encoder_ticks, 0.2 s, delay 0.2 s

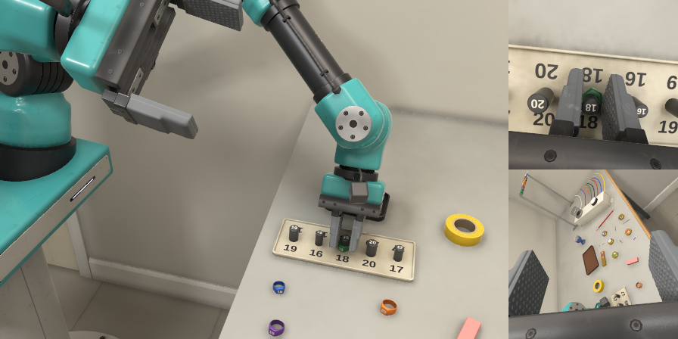R joints -15 6 104 69 -17 135, 622 -224 444, 98 6 -21, -9 -78 -62, 94. L joints -11 53 79 14 44 92, 717 60 30, 4 -50 -86, -100 -2 -3, 20. Camera 804 -597 638, -28 76 -59, 94 35 0
1873,2111,3232,2830,1850,3581,94,1923,2656,2949,2203,2551,3093,20

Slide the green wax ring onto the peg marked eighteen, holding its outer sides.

1873,2111,3232,2830,1850,3581,94,1924,2659,2949,2204,2548,3092,17
